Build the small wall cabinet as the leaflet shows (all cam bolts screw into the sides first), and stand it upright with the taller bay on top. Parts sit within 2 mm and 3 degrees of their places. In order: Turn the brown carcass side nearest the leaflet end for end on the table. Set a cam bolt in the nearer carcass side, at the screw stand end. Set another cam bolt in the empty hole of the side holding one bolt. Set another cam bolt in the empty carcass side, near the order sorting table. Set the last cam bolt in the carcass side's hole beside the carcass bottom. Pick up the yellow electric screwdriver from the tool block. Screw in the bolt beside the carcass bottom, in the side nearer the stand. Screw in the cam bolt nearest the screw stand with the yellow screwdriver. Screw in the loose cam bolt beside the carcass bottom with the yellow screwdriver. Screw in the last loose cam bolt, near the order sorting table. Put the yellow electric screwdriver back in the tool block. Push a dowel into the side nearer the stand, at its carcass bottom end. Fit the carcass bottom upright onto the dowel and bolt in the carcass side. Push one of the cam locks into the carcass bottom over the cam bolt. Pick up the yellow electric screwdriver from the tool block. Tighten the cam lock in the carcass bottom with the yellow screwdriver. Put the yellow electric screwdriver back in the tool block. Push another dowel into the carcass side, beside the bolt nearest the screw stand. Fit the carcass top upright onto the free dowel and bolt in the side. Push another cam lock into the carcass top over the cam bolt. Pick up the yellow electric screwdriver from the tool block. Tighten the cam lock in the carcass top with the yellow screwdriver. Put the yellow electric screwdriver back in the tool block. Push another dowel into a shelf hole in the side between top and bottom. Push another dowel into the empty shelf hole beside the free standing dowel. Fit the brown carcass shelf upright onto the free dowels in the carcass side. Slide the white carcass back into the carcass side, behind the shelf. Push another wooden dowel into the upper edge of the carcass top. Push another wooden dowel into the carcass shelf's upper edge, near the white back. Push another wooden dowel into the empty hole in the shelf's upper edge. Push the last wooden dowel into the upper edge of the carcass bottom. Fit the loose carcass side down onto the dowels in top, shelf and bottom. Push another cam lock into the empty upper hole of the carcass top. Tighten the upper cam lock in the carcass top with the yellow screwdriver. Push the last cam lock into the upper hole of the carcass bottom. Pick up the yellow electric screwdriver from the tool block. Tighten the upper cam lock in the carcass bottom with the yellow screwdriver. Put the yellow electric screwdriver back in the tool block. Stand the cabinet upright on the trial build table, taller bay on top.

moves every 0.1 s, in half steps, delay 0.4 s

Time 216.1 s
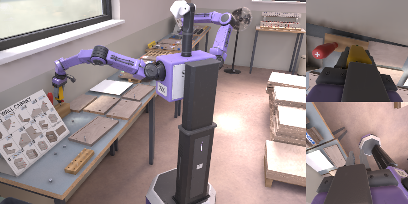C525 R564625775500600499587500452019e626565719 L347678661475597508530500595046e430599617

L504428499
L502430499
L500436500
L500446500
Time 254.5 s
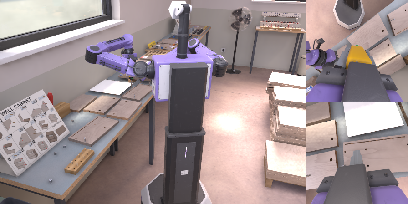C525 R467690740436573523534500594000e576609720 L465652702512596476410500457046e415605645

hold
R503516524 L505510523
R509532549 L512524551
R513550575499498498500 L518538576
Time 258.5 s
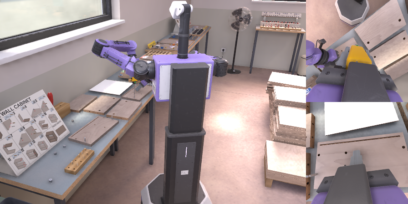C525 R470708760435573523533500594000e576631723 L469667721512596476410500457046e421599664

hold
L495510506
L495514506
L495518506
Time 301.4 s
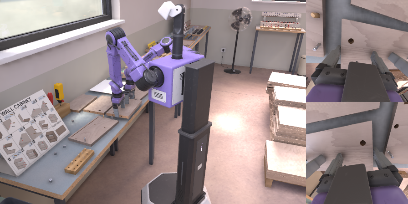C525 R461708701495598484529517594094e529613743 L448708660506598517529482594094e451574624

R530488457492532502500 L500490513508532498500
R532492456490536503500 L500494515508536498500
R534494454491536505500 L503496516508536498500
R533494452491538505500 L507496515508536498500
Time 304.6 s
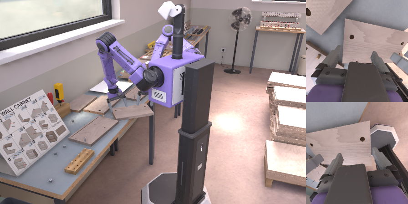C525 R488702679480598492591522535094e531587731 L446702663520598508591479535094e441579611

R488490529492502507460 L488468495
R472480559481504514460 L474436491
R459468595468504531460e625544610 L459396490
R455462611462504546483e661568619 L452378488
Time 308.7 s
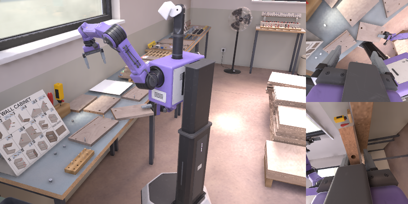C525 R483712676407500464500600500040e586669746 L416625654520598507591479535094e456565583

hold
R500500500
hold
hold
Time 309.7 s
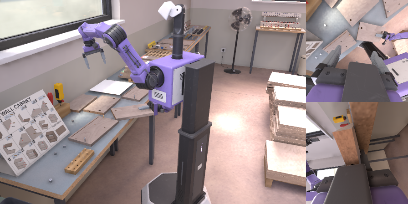C525 R479712675407500464500600500022e583671745 L416625654520598507591479535094e456565583

R486390502495506504500
R473376508492508502500
R464372511490510503500
R452370513488512502500
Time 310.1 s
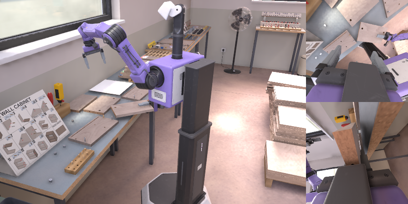C525 R479704675407502464502600501022e586668746 L416625654520598507591479535094e456565583

R442374516485516500500e441478521
R433382519482520497500
R426390525479522498500
R417396530476526497500
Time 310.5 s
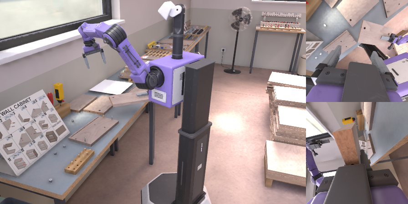C525 R475685677405502468503600498022e587663750 L416625654520598507591479535094e456565583

R410404535474530498500
R406416540472532496500e398488488
R404426543470534499500
R409438545470534499500
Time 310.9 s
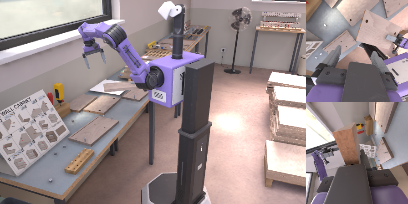C525 R464664680402503479506599488022e574658753 L416625654520598507591479535094e456565583

R416448545470536499500
R422458546470536499500
R427466546470536499500e430500463
R433472546471536501500
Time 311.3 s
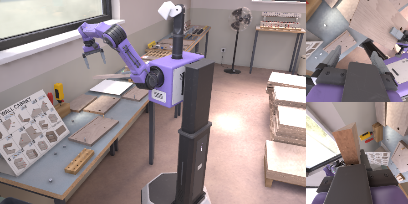C525 R448650686400506498507596471022e556654752 L416625654520598507591479535094e456565583

R439480546470536499500
R445484545468536499500
R451488545469534501500
R457492543469534501500
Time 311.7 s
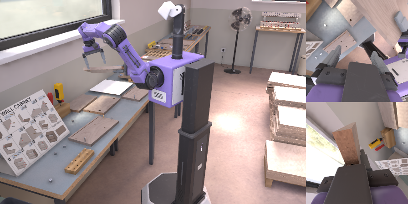C525 R434642694402511518502589454022e541652747 L416625654520598507591479535094e456565583

R464494539473534500500
R477494526482524502500
R490496514490512503500
hold
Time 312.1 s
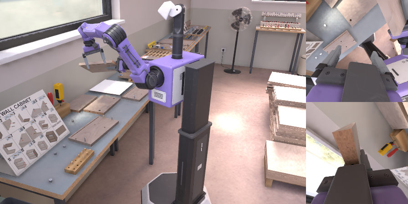C525 R423640701409520536493579439022e530650740 L416625654520598507591479535094e456565583

R503496503
hold
R502496499503500503500
hold
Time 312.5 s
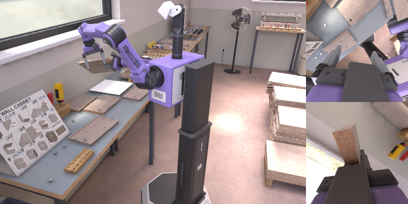C525 R418639706415527546484570430022e524648736 L416625654520598507591479535094e456565583

R497496505497506503500
R489496518486518502500
R485498526475528500500e469492470
R483500526470530499500
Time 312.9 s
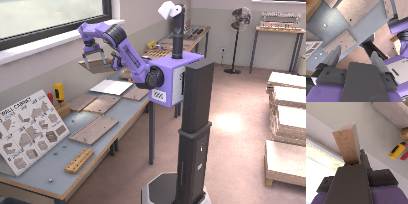C525 R418639707415527546484569430022e524648736 L416625654520598507591479535094e456565583

R489502524470530499500
R495500523470530499500
R500500521470532497500
R503502516467532496500
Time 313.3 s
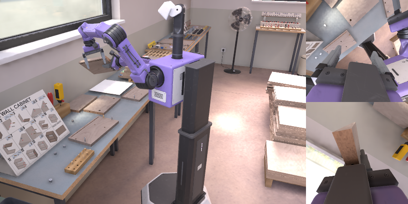C525 R416640710421533553476562426022e520646732 L416625654520598507591479535094e456565583

R508502512467530496500
R511504509467530496500
R516504505469528495500
R521506502469528495500
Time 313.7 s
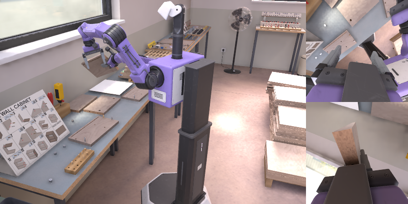C525 R415641713432544558465550421022e517644728 L416625654520598507591479535094e456565583

R527506498467528494500
R530508495466526492500
R532508490466526492500
R536508487465526490500
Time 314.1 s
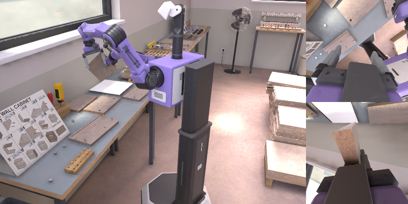C525 R417642715446560559452535420022e513639725 L416625654520598507591479535094e456565583

R540508481465524490500
R545508477465524488500
R550508474464522486500
R556508470464520484500e510476520 Le500500500
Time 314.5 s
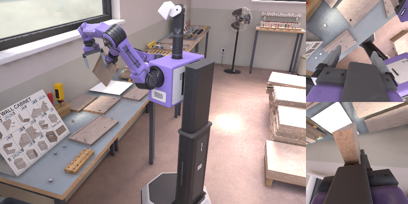C525 R421644715459575552440521423022e512636723 L416625654520598507591479535094e456565583

R559506467464518484500e515472527 Le500500500
R562502464464518484500e518472530 Le500500500
R567498460465518482500e518474530
R570492457464516480500e520474531
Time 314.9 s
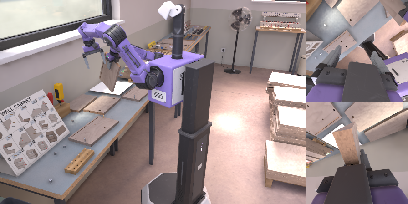C525 R430647711474590537429508430022e512632725 L416625654520598507591479535094e456565583

R568484457466512479500e517476526
R559476462471508482500e517476522 Le500498500
R544478474481506487500e511480515 Le500498500
R524486484e507484508
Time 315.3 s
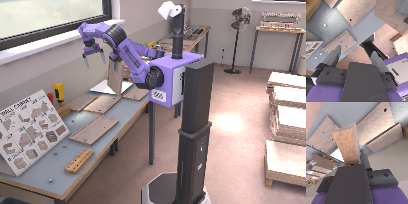C525 R439648705486597520423502436022e515629729 L416625654520598507591479535094e456565583

R511492494
hold
hold
R500496500497500499500
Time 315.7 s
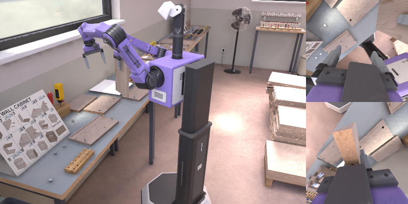C525 R449645699498600502419500441022e518625733 L416625654520598507591479535094e456565583

hold
hold
hold
hold
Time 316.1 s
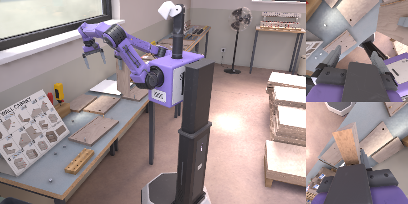C525 R451644698499600501419500442022e518624734 L416625654520598507591479535094e456565583

hold
R503498497
hold
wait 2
B500500501
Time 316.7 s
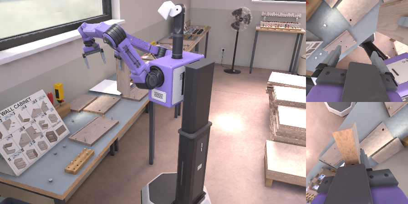C525 R450644698500600500419500442022e518624734 L416625654520598507591479535094e456565583

B500500508
B500500521
B500500536
L500500494 B500500550
R500494494 L500500492 B500500561
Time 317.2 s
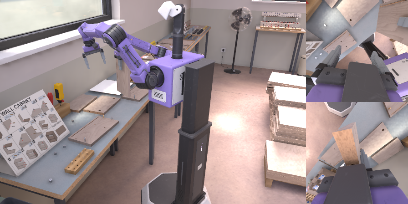C525 R451645698500600500419500442022e518625734 L416625654520598507591479536094e456565583

R500494494 B500500570
B500500575
R501496497500498500500 B500500577
B500500575
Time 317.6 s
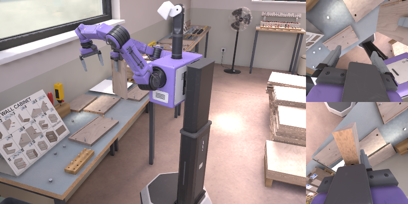C525 R442645684500600500427500431022e504625729 L414625636519598510585479548094e463565571

L502498499 B500500571
B500500563
B500500552
R503496503 B500500539
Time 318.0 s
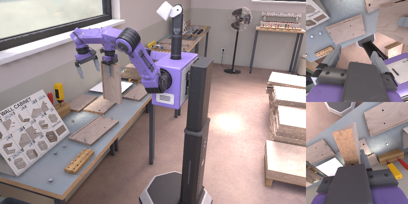C525 R434644663500600500442500418022e489624720 L415625610516598513575479563094e474565558

R502496506500502500500 L501498504 B500500524
B500500510
R500496506 L500500506
hold
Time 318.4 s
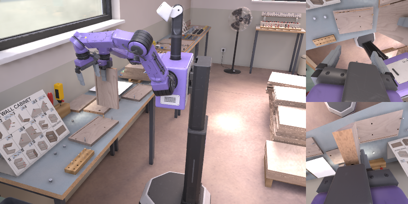C525 R430644642500600500457500409022e473624708 L421625587514598516563479575094e489565546

hold
hold
hold
R503518501
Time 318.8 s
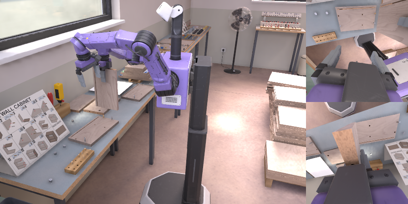C525 R430644640500600500459500409022e470624705 L422625584513598516561479577094e493565543

R501540504e500524508
R501554504e502528514
R501546502e504522513
R503528501e504512511
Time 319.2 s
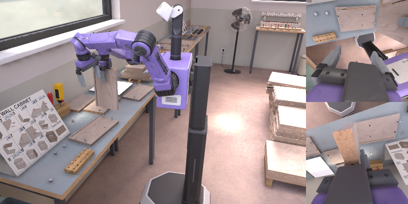C525 R430645640500600500459500409022e470625705 L422625584513598516561479577094e492565543

Re501504504
hold
hold
hold
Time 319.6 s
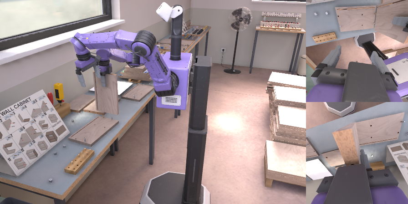C525 R430654640500600500459500409022e470630707 L422625584513598516561479577094e492564543

R498508501
R496518501500502500500
R497522503
R497516503
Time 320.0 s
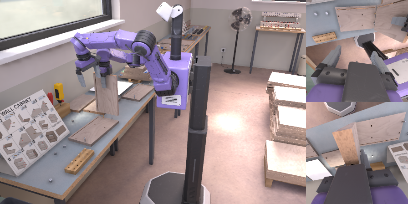C525 R430654640500600500459500409022e470630707 L422625584513598516561479577094e492565543

R501510502
R500508500
R502504499
hold
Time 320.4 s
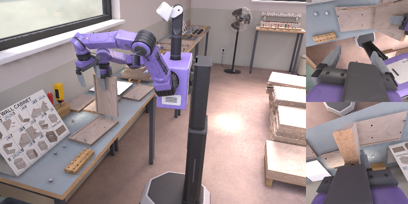C525 R429658641500600500459500409022e471632708 L422625584513598516561479577094e492565543

hold
hold
R502500499
R502504499
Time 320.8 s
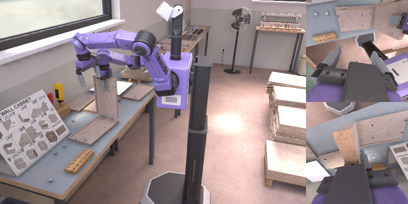C525 R429659641500600500459500409022e471633708 L422625584513598516561479577094e492565543

R502508499
R503510501
hold
hold
R500500500
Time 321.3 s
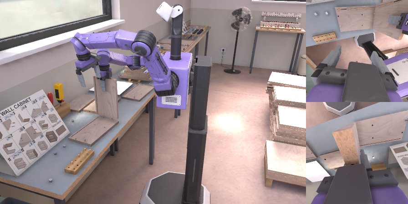C525 R429660641500600500459500409022e471634708 L422625584513598516561479577094e492565543

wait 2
R500504500
R500508500
R500512500
R500514500
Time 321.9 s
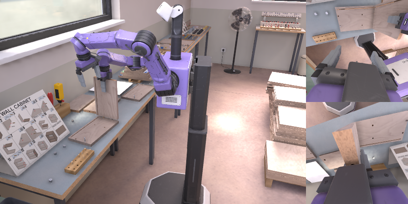C525 R429661641499600500459500409022e471635708 L422625584513598516561479577094e492565543

R500518500
R500520500
R501522502
R499524503
